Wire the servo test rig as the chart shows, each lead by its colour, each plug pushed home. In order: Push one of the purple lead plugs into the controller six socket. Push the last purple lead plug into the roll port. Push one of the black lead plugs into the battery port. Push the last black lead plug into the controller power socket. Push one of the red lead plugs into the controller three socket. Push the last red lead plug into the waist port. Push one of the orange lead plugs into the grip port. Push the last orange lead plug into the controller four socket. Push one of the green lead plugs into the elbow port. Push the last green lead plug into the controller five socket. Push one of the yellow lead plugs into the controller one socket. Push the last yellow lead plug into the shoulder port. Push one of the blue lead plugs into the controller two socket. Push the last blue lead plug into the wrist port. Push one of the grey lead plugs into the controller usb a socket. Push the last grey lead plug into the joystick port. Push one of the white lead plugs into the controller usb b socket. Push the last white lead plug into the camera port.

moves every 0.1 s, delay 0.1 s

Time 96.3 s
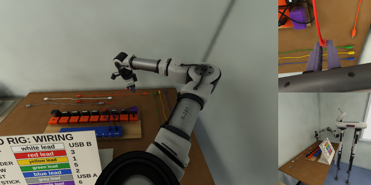C546 R487625373519598505478499598011e550555320

R458503467496497513500
R458503467496497513500
R459502467496496513500
R460502467496496514500
R459502467496497514500
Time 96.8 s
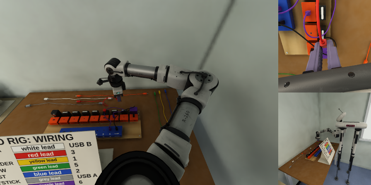C546 R465626356495600499472500596011e551563321

R459502467496497513500
R459502467495496513500
R459503467495496513500
R460504468495497513500
R461508468496497513500
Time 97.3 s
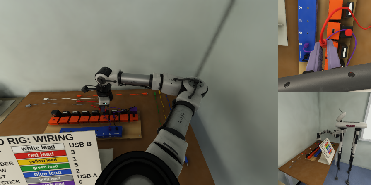C546 R443628337472595490466500594011e549572324

R462514469495497513500
R466524473495497513500
R472532477495496513500
R484535486495496513500
R494533495495497512500
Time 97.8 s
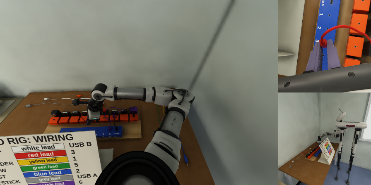C546 R426639323452585479460500592011e544589326

R499525500496498509500
R500517500498499505500
R501509500
hold
hold
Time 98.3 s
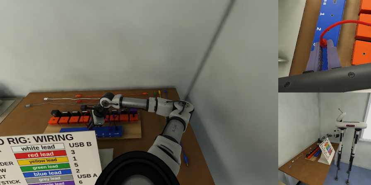C546 R425649322443578473458500591011e547603320

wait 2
R499502499
R499504499
R500506499
R500506499
R500506499
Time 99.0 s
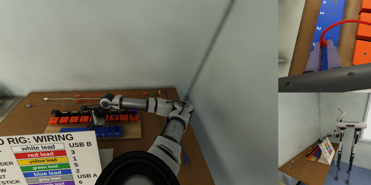C546 R425651322443578473458500591011e547604320

R500505500
R500505500
R500506501
R500507501
R500508501
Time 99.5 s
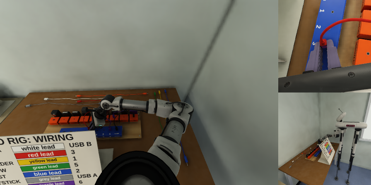C546 R425653322443578473457500591011e547605320

R500508501
R500509501
R500510501e499507498
R500510501e499507498
R500501501500500500500e500499500
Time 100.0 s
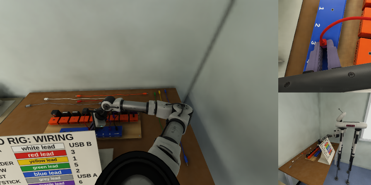C546 R425655322442577473457500590011e547607319

R500501501500500499500
hold
hold
hold
hold
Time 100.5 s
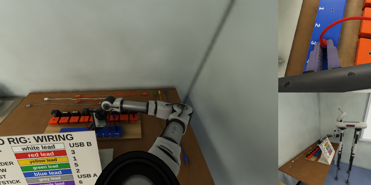C546 R425655322442577473457500590011e547607319

R500500500500500500500
hold
hold
hold
hold
R500500500500500500515
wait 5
R502497501501501499500
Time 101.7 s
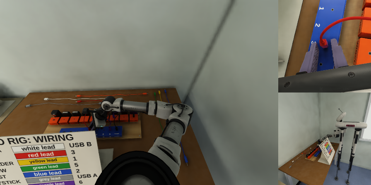C546 R425655322442577473457500590026e547607319

R506492504502502497500
R510486505503504493500
R512480505504507488500
R510477505505510486500
R507475503505512486500
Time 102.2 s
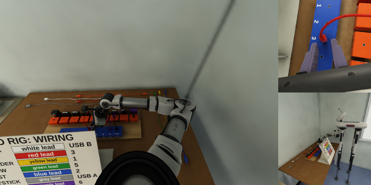C546 R429650323449584480463500593026e548598322

R504475502504513486500
R502478503502514487500
R500482506501515488500
R498485511501516489500
R497488515501517490500
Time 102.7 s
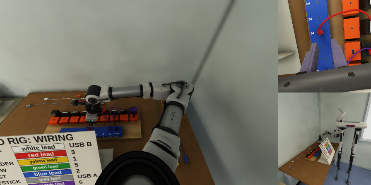C546 R431638326468595496488500599026e540578329

R497492517500517491500
R496494519499517491500
R496496519499517492500
R497497520499517493500
R497498520498518493500
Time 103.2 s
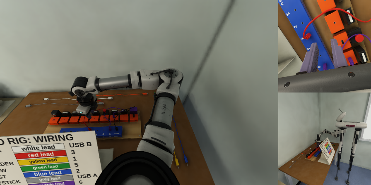C546 R429633335485599503520500598026e528568334

R497498520498518493500
R496499519498518494500
R496499519498518495500
R496500520497519496500
R496500520497519496500
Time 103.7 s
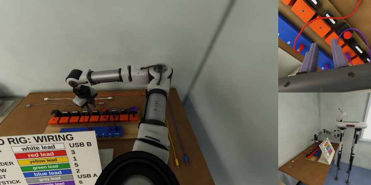C546 R427632346498600502551500586026e518565336

R495500520497519496500
R494500519497518497500
R494500519497518497500
R493500519497519497500
R492501518497519498500
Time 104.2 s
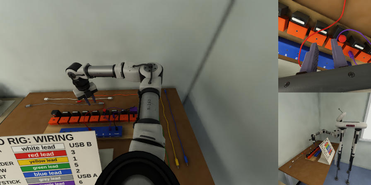C546 R424632356504600495578500563026e509565338

R490501517497519498500
R489500517497519498500
R488500516497519499500
R488500516498519500500
R487500515498519500500
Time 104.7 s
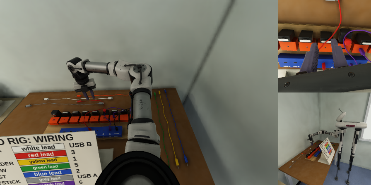C546 R419632366504599487595500531026e500567339

R486500514497519499500
R484501513497518499500
R484501513498519500500
R484500511498519501500
R484500511498519501500
